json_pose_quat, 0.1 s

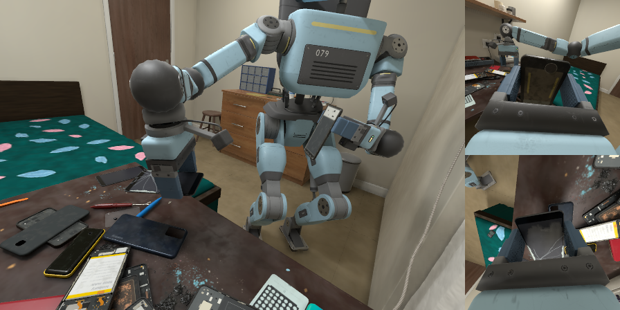R 653 -570 141, -10 18 -98, 95 -27 -15, 70. L 521 -201 245, -8 -96 25, -100 9 0, 71. Camera 1017 -533 351, -91 15 -39, 12 99 10
{"right": {"position": [0.653, -0.570, 0.141], "rotation": [0.104, -0.797, -0.594, -0.015], "gripper": 0.070}, "left": {"position": [0.521, -0.201, 0.245], "rotation": [0.584, 0.412, -0.450, 0.535], "gripper": 0.071}}

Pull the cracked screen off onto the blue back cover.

{"right": {"position": [0.670, -0.599, 0.108], "rotation": [0.054, -0.805, -0.589, 0.036], "gripper": 0.060}, "left": {"gripper": 0.061}}
